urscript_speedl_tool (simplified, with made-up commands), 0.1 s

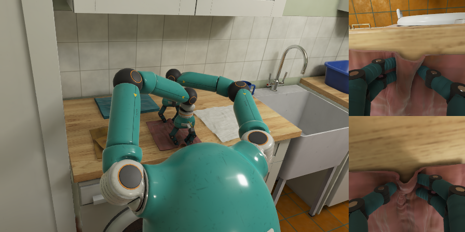R 49 719 1210, 2 100 1, 95 -2 30, 26, tips 0 -23 145, 12 21 146, -12 20 146. L 105 719 1034, 1 100 7, -95 3 -31, 28, tips 0 25 145, 12 -21 146, -12 -19 146. Camera 738, 5 49 87, 99 -10 0

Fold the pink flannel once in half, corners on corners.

right: speedl(in_tool([-0.003, 0.014, 0.000, 0.00, 0.00, 0.00]), a=5)
right: rq_move(219)
right: set_thumb([0.000, 0.011, 0.000])
right: set_index([0.000, -0.013, 0.009])
right: set_middle([0.000, -0.013, 0.000])
left: speedl(in_tool([-0.004, -0.019, 0.002, 0.00, 0.00, 0.00]), a=5)
left: rq_move(214)
left: set_thumb([0.000, -0.011, 0.000])
left: set_index([0.000, 0.015, -0.002])
left: set_middle([0.000, 0.012, 0.000])
